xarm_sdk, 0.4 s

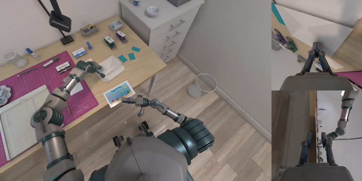R 412 -62 2, 55 83 0, 0 0 100, 30. L 736 -3 25, 46 -37 -81, -23 83 -51, 0. Base. Camera 161 -28 738, 35 -18 -92, -45 -89 0
right.set_servo_cartesian([412.1, -62.4, 2.0, 90.0, -0.3, 146.6])
right.set_gripper_position(264)
left.set_servo_cartesian([735.9, -3.2, 25.3, -147.8, 17.4, -154.0])
left.set_gripper_position(0)
base.move(0.0, 0.0, 0.0)

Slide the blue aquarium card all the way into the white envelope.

right.set_servo_cartesian([412.3, -62.5, 1.7, 90.0, -0.3, 146.6])
right.set_gripper_position(6)
left.set_servo_cartesian([735.5, -3.1, 23.7, -147.9, 17.3, -154.0])
base.move(-0.1, 0.0, 0.0)
